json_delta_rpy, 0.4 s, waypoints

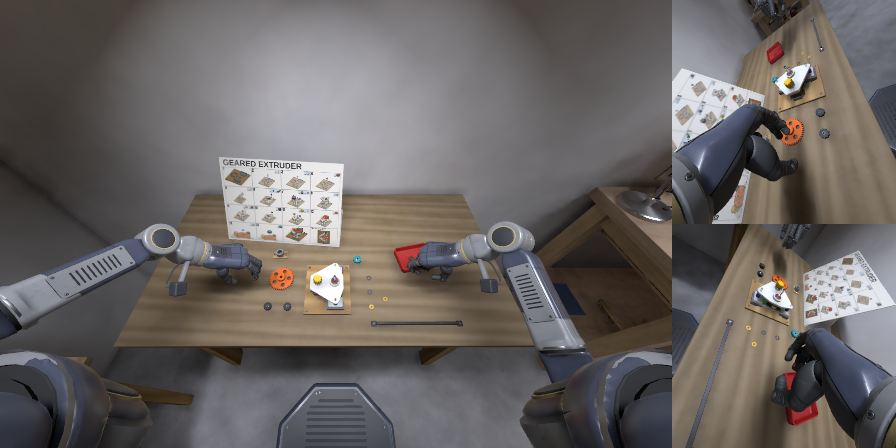R 431 -251 126, -1 0 -100, 34 94 0, 14, tips 17 26 106, 17 68 108, 6 44 74, -10 40 66, -22 39 60. L 426 259 125, 0 -1 -100, -35 94 -1, 39, tips 15 -20 124, 23 -74 125, 6 -74 125, -10 -40 66, -22 -39 59. Base. Head 0 50. Camera 121 0 732, 64 0 -77, 0 -100 0

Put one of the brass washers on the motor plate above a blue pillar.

{"right": {"position": {"x": -6.2, "y": 0.2, "z": 2.9}, "rotation": {"roll": 0.0, "pitch": -0.4, "yaw": 0.0}, "thumb": {"thumb_x": 0.0, "thumb_y": -0.2, "thumb_z": 0.5}, "index": {"index_x": -0.1, "index_y": 0.0, "index_z": 0.0}, "middle": {"middle_x": 0.0, "middle_y": 0.1, "middle_z": -0.7}, "ring": {"ring_x": -0.1, "ring_y": 0.3, "ring_z": -0.4}, "little": {"little_x": 0.2, "little_y": 0.0, "little_z": 0.1}}, "left": {"position": {"x": -6.1, "y": 0.0, "z": 2.8}, "rotation": {"roll": 0.0, "pitch": -0.4, "yaw": 0.0}, "thumb": {"thumb_x": -0.2, "thumb_y": -0.4, "thumb_z": 0.0}, "index": {"index_x": 0.0, "index_y": -0.9, "index_z": 0.0}, "middle": {"middle_x": 0.2, "middle_y": -0.3, "middle_z": 0.1}, "ring": {"ring_x": 0.0, "ring_y": 0.1, "ring_z": 0.0}, "little": {"little_x": 0.2, "little_y": 0.0, "little_z": 0.0}}, "base": {"forward": -22.8, "left": 0.0, "turn_left": 0.0}}
